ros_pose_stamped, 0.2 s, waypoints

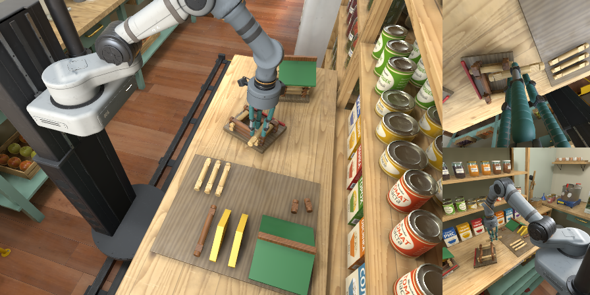R 585 184 112, 0 0 -100, 24 -97 0, 30. Base. Camera 668 -496 814, -20 61 -76, 95 30 -1
pose: {position: {x: 0.5853, y: 0.1835, z: 0.1121}, orientation: {x: 0.993, y: 0.122, z: -0.002, w: 0.002}}
gripper: {position: 0.0296}
base: {forward: 0.0000, left: 0.0000, turn_left: 0.000}

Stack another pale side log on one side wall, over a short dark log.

pose: {position: {x: 0.6023, y: 0.2491, z: 0.0971}, orientation: {x: 0.998, y: 0.069, z: 0.001, w: -0.004}}
gripper: {position: 0.0219}
base: {forward: 0.0001, left: -0.0005, turn_left: 0.000}
